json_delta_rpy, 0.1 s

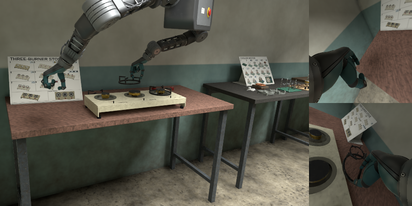R 389 -229 167, 0 0 -100, 99 17 -1, 24, tips 15 19 124, 15 73 125, 6 44 63, -10 42 56. L 487 399 177, 0 -1 -100, -92 -39 0, 18, tips 17 -24 106, 17 -71 107, 6 -43 74, -10 -40 66. Base. Camera -439 1311 490, 39 -88 -27, -90 -42 6

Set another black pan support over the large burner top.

{"right": {"position": {"x": -15.6, "y": 17.5, "z": 0.0}, "grip": 0.10}}
